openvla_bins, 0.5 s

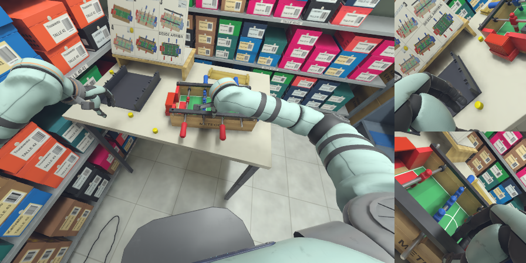R 66 -76 598, -2 57 82, 7 -82 57, 15, tips 13 25 105, 18 53 106, 3 53 105. L -301 -75 504, -3 57 82, -15 81 -57, 36, tips 13 -15 104, 18 -64 106, 3 -64 106. Base. Head -12 49. Camera 550, 2 -57 -82

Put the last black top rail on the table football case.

127 130 131 128 127 126 1 128 128 128 128 128 128 128 128 128 128 128 128 128 128 128 115 128 128 128 128 128 128 128 128 128 128 128 128 128 128
